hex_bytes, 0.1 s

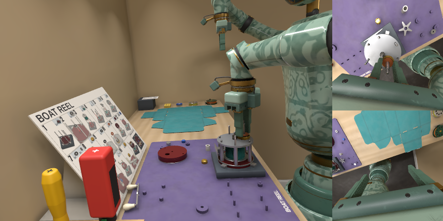R 276 -12 1112, 0 100 0, 19 0 98, 110. L 205 234 614, 0 100 0, 77 0 64, 28. Base. Camera 358, -2 24 97, 100 10 0

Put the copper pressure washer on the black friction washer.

8008008008008008000008027FC7FF8008008009AF800800800
